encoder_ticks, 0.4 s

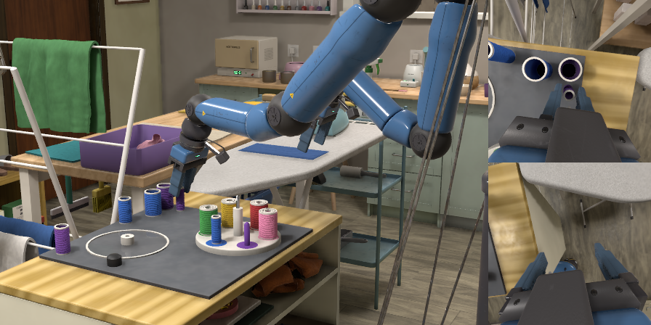R joints 17 2 123 6 -105 -14, 474 -312 143, 35 -1 -94, -1 -100 0, 94. L joints -21 40 51 -6 -71 17, 694 0 65, 34 -3 -94, -9 -100 0, 31. Torso joints 782. Base. Camera -383 1543 604, 48 -84 -24, -87 -50 -1
2239,2067,3444,2111,856,1891,94,1806,2498,2628,1982,1235,2244,31,782,0,0,2048

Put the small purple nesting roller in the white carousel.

2239,2068,3442,2112,856,1890,94,1806,2501,2612,1982,1248,2246,18,782,0,0,2048
